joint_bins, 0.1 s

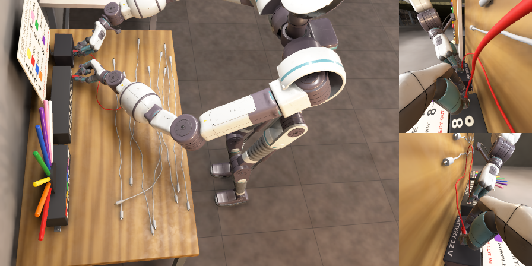R joints 62 49 -66 62 -25 30 20, 882 -378 48, 86 6 -51, 1 99 12, 8, tips 22 37 153, 24 77 155, 9 55 91. L joints 72 8 -86 63 -5 -15 8, 875 -221 46, 86 -5 -51, -1 99 -13, 0, tips 17 -46 152, 25 -71 155, 9 -56 79. Torso joints 540. Base. Camera 694 1027 1608, -19 -50 -85, -98 13 15

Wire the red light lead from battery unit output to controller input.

128 128 128 128 128 128 128 15 128 129 128 128 128 128 128 128 128 128 127 128 126 128 129 128 0 128 130 129 127 126 129 128 128 127 128 128 128 128
